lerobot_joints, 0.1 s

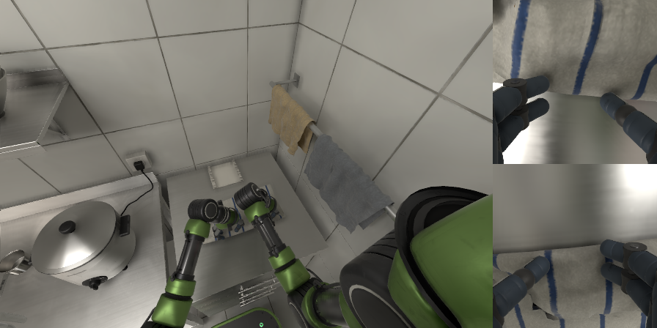R joints -9 0 107 -42 -109 -94, 451 -231 315, 0 0 -100, 0 100 0, 45, tips 0 -32 146, 12 31 146, -12 31 147. L joints -31 9 96 34 -83 124, 452 -78 315, 0 0 -100, 0 -100 0, 45, tips 0 32 145, 12 -31 147, -12 -31 147. Torso joints 698. Base. Head -20 48. Camera 107 -28 1115, 63 -23 -74, -34 -94 0
{"right_j1.pos": -9.4, "right_j2.pos": -0.2, "right_j3.pos": 106.8, "right_j4.pos": -42.0, "right_j5.pos": -108.9, "right_j6.pos": -93.8, "right_grip.pos": 36, "right_thumb_x.pos": 0.0, "right_thumb_y.pos": -31.7, "right_thumb_z.pos": 145.6, "right_index_x.pos": 11.5, "right_index_y.pos": 30.6, "right_index_z.pos": 146.2, "right_middle_x.pos": -11.5, "right_middle_y.pos": 30.7, "right_middle_z.pos": 146.8, "left_j1.pos": -31.5, "left_j2.pos": 8.7, "left_j3.pos": 96.1, "left_j4.pos": 33.7, "left_j5.pos": -82.6, "left_j6.pos": 123.7, "left_grip.pos": 36, "left_thumb_x.pos": 0.0, "left_thumb_y.pos": 31.7, "left_thumb_z.pos": 145.3, "left_index_x.pos": 11.5, "left_index_y.pos": -30.8, "left_index_z.pos": 146.6, "left_middle_x.pos": -11.5, "left_middle_y.pos": -30.6, "left_middle_z.pos": 146.8, "t1.pos": 698.0, "forward.pos": 0.0, "left.pos": 0.0, "turn_left.pos": 0.0, "pan.pos": -19.9, "tilt.pos": 48.0}

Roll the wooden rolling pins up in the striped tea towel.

{"right_j1.pos": -9.4, "right_j2.pos": -0.5, "right_j3.pos": 107.2, "right_j4.pos": -42.1, "right_j5.pos": -109.0, "right_j6.pos": -93.8, "right_grip.pos": 36, "right_thumb_x.pos": 0.0, "right_thumb_y.pos": -31.2, "right_thumb_z.pos": 145.6, "right_index_x.pos": 11.5, "right_index_y.pos": 30.2, "right_index_z.pos": 145.9, "right_middle_x.pos": -11.5, "right_middle_y.pos": 30.9, "right_middle_z.pos": 146.9, "left_j1.pos": -31.6, "left_j2.pos": 8.4, "left_j3.pos": 96.4, "left_j4.pos": 33.7, "left_j5.pos": -82.5, "left_j6.pos": 123.8, "left_grip.pos": 36, "left_thumb_x.pos": 0.0, "left_thumb_y.pos": 31.2, "left_thumb_z.pos": 145.3, "left_index_x.pos": 11.5, "left_index_y.pos": -30.2, "left_index_z.pos": 146.8, "left_middle_x.pos": -11.5, "left_middle_y.pos": -30.1, "left_middle_z.pos": 146.9, "t1.pos": 698.0, "forward.pos": 0.1, "left.pos": 0.0, "turn_left.pos": 0.0, "pan.pos": -19.9, "tilt.pos": 48.0}
